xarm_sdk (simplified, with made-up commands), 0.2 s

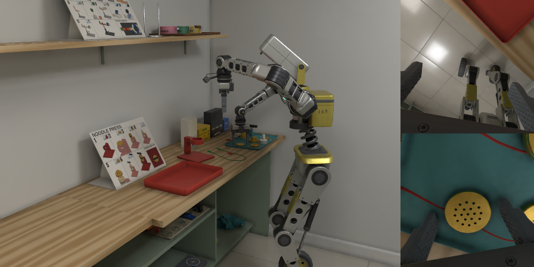R 312 -452 21, -1 -1 -100, -99 -17 1, 78. L 428 232 386, 0 0 -100, 0 -100 0, 110. Base. Camera 455 2168 757, 4 -97 -25, -100 -4 -1
right.set_servo_cartesian([312.0, -451.7, 21.0, 179.5, -0.4, -80.4])
right.set_gripper_position(601)
left.set_servo_cartesian([427.5, 232.0, 385.6, 180.0, 0.0, 0.1])
left.set_gripper_position(850)
base.move(0.0, 0.0, 0.0)

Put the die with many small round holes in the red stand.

right.set_servo_cartesian([312.0, -451.6, 19.0, 179.5, -0.4, -80.4])
